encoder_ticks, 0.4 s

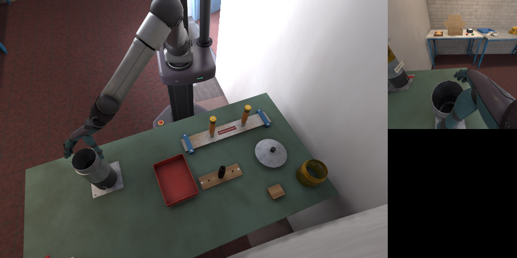R joints 11 38 -38 98 -22 6 103, 519 -425 240, 56 -14 -82, -22 -98 1, 96, tips 15 -18 120, 21 112 120, 4 112 122, -13 113 118, -28 110 98. Torso joints 675. Base. Camera 926 -69 987, -51 8 -86, 18 98 -2
2171,2477,1621,3163,1795,2122,3216,96,15,-18,120,21,112,120,4,112,122,-13,113,118,-28,110,98,675,0,0,2048

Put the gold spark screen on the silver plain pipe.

2173,2384,1621,3202,1779,2158,3174,96,15,-19,120,21,113,120,4,112,122,-13,113,118,-28,110,98,675,0,0,2048
